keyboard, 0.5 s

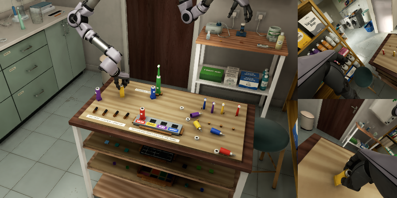R -171 865 1353, 0 100 0, 62 0 79, 19, tips 15 29 124, 22 63 125, 5 64 125, -11 40 62, -27 38 56. L 534 492 1532, 0 100 0, -75 0 66, 96, tips 15 12 123, 26 -105 124, 5 -106 125, -16 -106 122, -40 -102 103. Base. Camera 953, 0 58 82, 100 0 0

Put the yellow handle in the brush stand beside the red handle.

R> d7 r25 s2 e2 x15 ring 0 1 -3 little 0 1 -3
